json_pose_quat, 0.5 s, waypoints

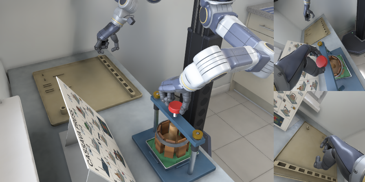R 429 -76 204, 0 0 -100, 99 -17 0, 20, tips 16 23 106, 17 71 108, 6 43 74, -10 41 66, -21 39 60. L 439 417 233, -2 1 -100, -9 100 1, 39, tips 15 -19 124, 24 -74 126, 6 -72 125, -10 -43 56, -22 -42 51. Base. Camera 860 855 725, -43 -68 -59, -84 54 -1
{"right": {"position": [0.429, -0.076, 0.204], "rotation": [0.001, 0.765, 0.643, 0.000], "gripper": 0.020, "thumb": [0.016, 0.023, 0.106], "index": [0.017, 0.071, 0.108], "middle": [0.006, 0.043, 0.074], "ring": [-0.010, 0.041, 0.066], "little": [-0.021, 0.039, 0.060]}, "left": {"position": [0.439, 0.417, 0.233], "rotation": [0.010, 0.047, -0.999, -0.005], "gripper": 0.039, "thumb": [0.015, -0.019, 0.124], "index": [0.024, -0.074, 0.126], "middle": [0.006, -0.072, 0.125], "ring": [-0.010, -0.043, 0.056], "little": [-0.022, -0.042, 0.051]}, "base": [0.000, 0.000, 0.000]}

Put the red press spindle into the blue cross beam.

{"right": {"position": [0.429, -0.075, 0.204], "rotation": [0.001, 0.765, 0.644, 0.001], "thumb": [0.016, 0.023, 0.107], "ring": [-0.010, 0.041, 0.065], "little": [-0.022, 0.039, 0.059]}, "left": {"rotation": [0.011, 0.045, -0.999, -0.006], "gripper": 0.046, "thumb": [0.015, -0.015, 0.124], "index": [0.024, -0.078, 0.125], "middle": [0.006, -0.076, 0.125], "ring": [-0.011, -0.042, 0.056], "little": [-0.021, -0.042, 0.050]}}
